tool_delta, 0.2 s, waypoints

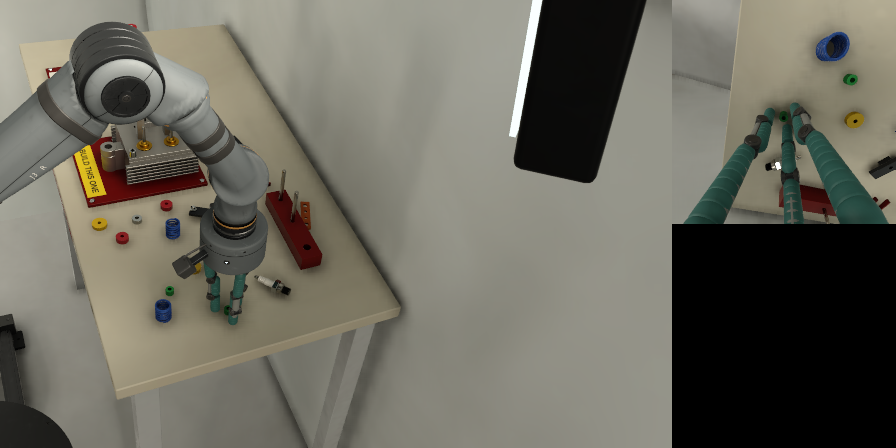R -40 944 732, 0 100 0, -100 0 9, 29. Base. Camera 1808, 10 70 71, 99 -15 0

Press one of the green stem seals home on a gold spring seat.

R500500500500500500477 B500500500
